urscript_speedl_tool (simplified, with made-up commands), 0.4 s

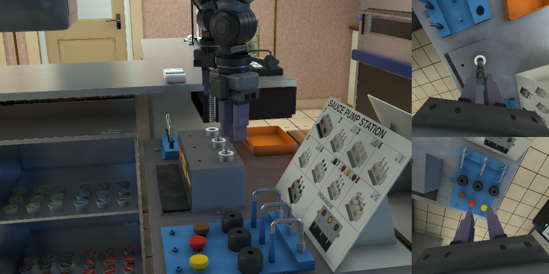R 50 287 922, 0 100 0, 63 0 -78, 29. L 12 309 1407, 0 100 0, 93 1 -36, 20. Base. Camera 561, -1 31 95, 100 2 0

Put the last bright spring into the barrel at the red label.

right: speedl(in_tool([0.000, 0.000, 0.000, 0.00, 0.00, 0.00]), a=5)
right: rq_move(177)
left: speedl(in_tool([-0.002, 0.000, 0.025, 0.00, 0.00, 0.00]), a=5)
left: rq_move(215)
set_base([0.000, 0.000, 0.000])
